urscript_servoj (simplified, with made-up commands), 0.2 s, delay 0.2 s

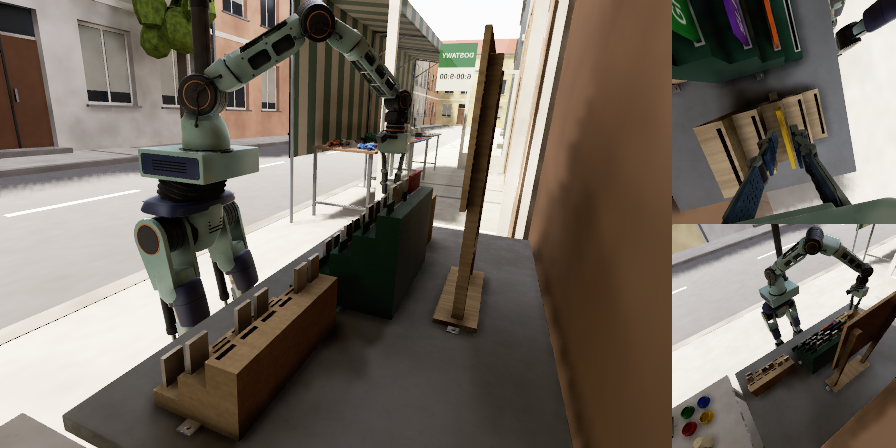R joints -19 52 28 82 -28 54 -33, 494 347 183, 0 -1 -100, -100 4 0, 24. Torso joints 433. Base. Camera 763 -888 422, -33 90 -29, 93 36 4
servoj([-0.3308, 0.9014, 0.4966, 1.4325, -0.4883, 0.9357, -0.5685])
rq_move(210)
set_torso([0.433])
set_base([0.000, 0.000, 0.0000])

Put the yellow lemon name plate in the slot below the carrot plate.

servoj([-0.3876, 0.9987, 0.4675, 1.3628, -0.5107, 0.8947, -0.5366])
set_base([0.000, 0.000, -0.0001])
